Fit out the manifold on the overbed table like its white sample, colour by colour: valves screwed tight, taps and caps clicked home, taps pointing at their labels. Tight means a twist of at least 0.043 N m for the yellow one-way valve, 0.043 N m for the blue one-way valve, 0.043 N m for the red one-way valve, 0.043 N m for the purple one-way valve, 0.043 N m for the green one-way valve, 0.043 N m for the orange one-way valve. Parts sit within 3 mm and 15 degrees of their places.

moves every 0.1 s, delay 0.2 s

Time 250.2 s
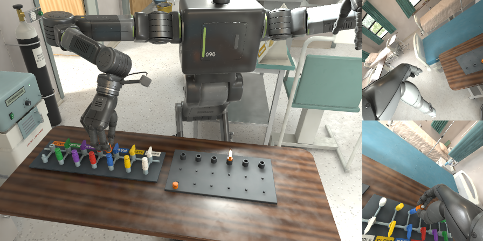C534 R443624403500600499463500407007t515535624i524557625m506557625r490541557l478542552e400574490 L610561437500600500491500600096t515512623i521394624m504394625r487393622l472396602e666557491

R432499510e498528541
R434501510e499524534
R439507509e501519526
R445515509e502514520
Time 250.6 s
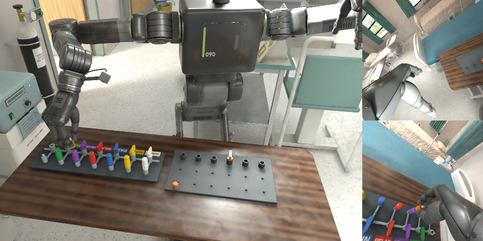C534 R419624407501600500464500407007t515535624i524557625m506557625r490542556l478541551e398582503 L609561437500600500491500600096t515512623i521394624m504394625r487393622l472396602e666557491

R464519505500499501500e501507513
R482520502e501504505
R496515501
hold
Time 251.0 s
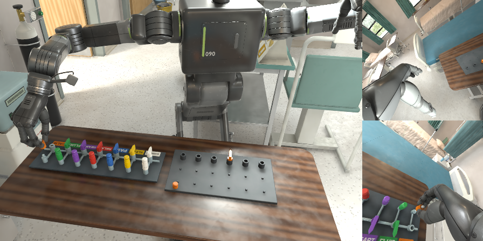C534 R398630410501600499464500407007t515535624i524557625m506557625r490542556l478541551e398588512 L609561438500600500491500600096t515512623i521394624m504394625r487393622l472396602e666557491

hold
hold
hold
hold
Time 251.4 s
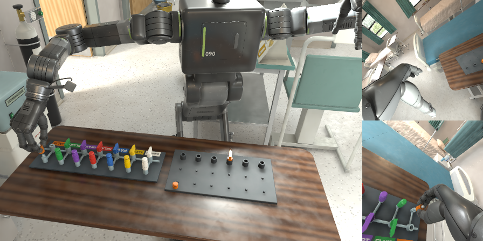C534 R397633410500600499465499406007t515535624i524557625m506557625r490542556l478541551e399588512 L609561438500600500491500600096t515512623i521394624m504394625r487393622l472396602e666557492

R501499499
R502499498
hold
R502499499
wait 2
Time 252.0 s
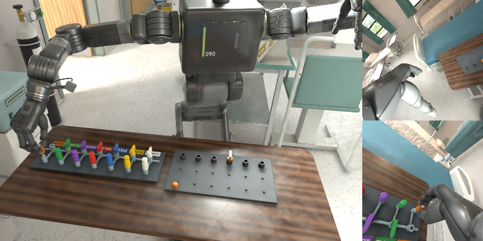C534 R397633410500600499465499406007t515535624i524557625m506557625r490542556l478541551e398588512 L609561438500600500491500600096t515512623i521394624m504394625r487393622l472396602e666557492

hold
R501502500
R501504500
R501507500
R501507499
R501506499
R501504499500503500500
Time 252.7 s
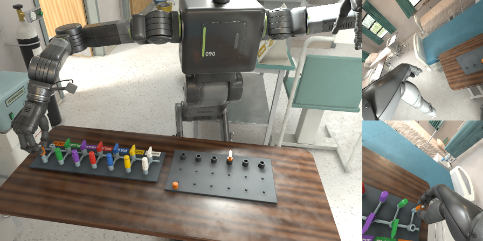C534 R397635410500600500465500406007t515535624i524557625m506557625r490542556l478541551e398588512 L609561438500600500491500600096t515512623i521394624m504394625r487393622l472396602e666557492

R501502500500519500500
R501501499500537500500
R501501499501551500500
R500501499501558500500
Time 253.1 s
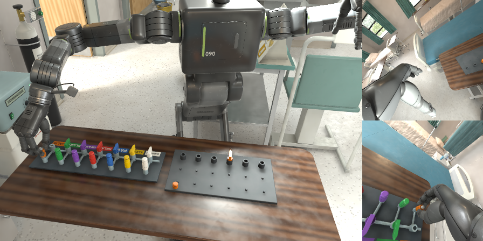C534 R398637410500600499451499413007t515535624i524557625m506557625r490542556l478541551e398586509 L609561438500600500491500600096t515512623i521394624m504394625r487393622l472396602e666557492

R501501499500562500500
R501501499500564500500
R501501499501564500500e515478438
R501501499501564500500
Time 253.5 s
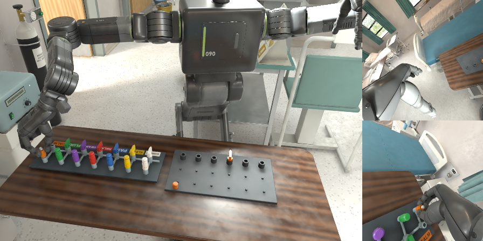C534 R397637410500600499404500471007t515535624i524556625m506557625r490542556l478541551e400575490 L610561438500600500491500600096t515512623i521394624m504394625r487393622l472396602e666557492

R501501499501565500500
R501501500501565500500
R501501500501564499500e524497456
R501501500500564499500
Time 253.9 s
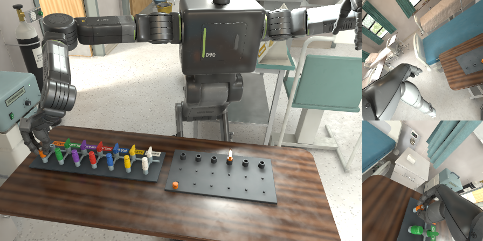C534 R397637410499600499410500544007t515535624i524556625m506557625r490542556l478541551e405571474 L610561437500600500491500600096t515512623i521394624m504394625r487393622l472396602e666557491

R501501500500565499500
R501501500500564500500
R501501500500564499500e516512479
R502501500500564499500
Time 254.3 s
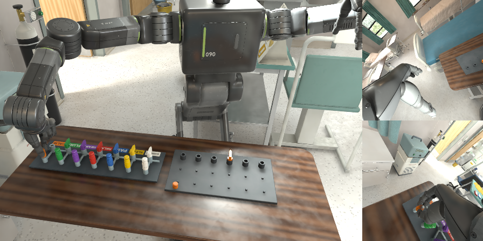C534 R397637410499600500473500596007t515535624i524556625m506557625r490542556l478541551e413572460 L610561437500600500491500600096t515512623i521394624m504394625r487393622l472396602e666557491

R502501500499564499500e503509495
R502501500499564500500
R501501500499565500500
R501501500499564500500
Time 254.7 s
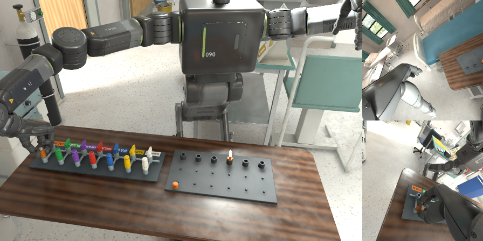C534 R397637410499600501555499584007t515534624i524556625m506556625r490542556l478541551e418576454 L609561437500600500491500600096t515512623i521394624m504394625r487393622l472396602e666557491

R501501500499564499500
R501501500498565499500
R501500499498552499500
R501500499499530499500
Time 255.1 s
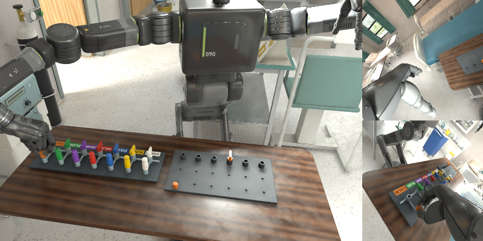C534 R397637410499600501600501504007t515534624i524556625m506556625r490542556l478541551e405576475 L610561437500600500491500600096t515512623i521394624m504394625r487393622l472396602e666557492

hold
hold
hold
R502500499499500500500t501512496i499495498m500495497r500501500
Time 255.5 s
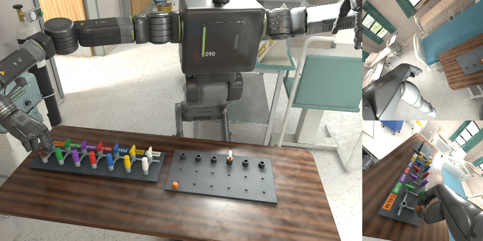C534 R397637410501600501595500468007t515534624i524556625m506557625r490542556l478541551e401576483 L609561438500600500490500600096t515512623i521394624m504394625r487393622l472396602e666557492

R501500499499501500500t500504499i500498499m500498499
R501500499499500500500t500499500i500501500m500501500r500499500
R501499499499495500500t500499500i500502500m500501500r500499500
R500496499499475500500t500499500i500502500m500502500
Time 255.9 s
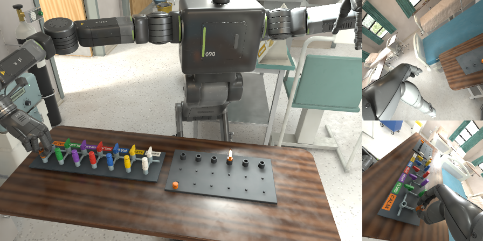C534 R397637410501600501594500467008t514533624i524556625m506557625r490543556l478541551e401577484 L609561437500600500491500600096t515512623i521394624m504394625r487393622l472396602e666557491

R499492499499454500500t500498500i500503500m500503500
R500491498500440500500t500495500i500507500m500507500r500500501l500499501
R502492498500437500500t500496500i499508500m500507500r500498503
R503495499500443500500t501498500r500499506l501499505e532497451
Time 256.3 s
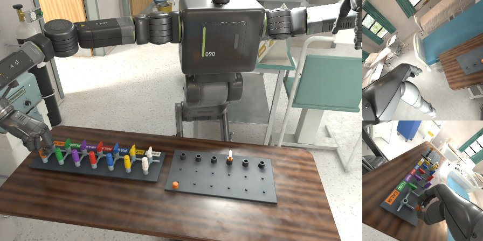C534 R397636410500600500600500495013t514532624i524560625m506560625r490542556l478541551e405576474 L609561438500600500490500600096t515512623i521394624m504394625r487393622l472396602e666557492

R502496500500450500500i500502500m501501500r500499504l501499504e525492466
R501497500500453500500i500499500r500500503l501498504e519488477
R501498500500448500500r500500502l500499504
R501498501500441501500i500499500r500500502l500500504
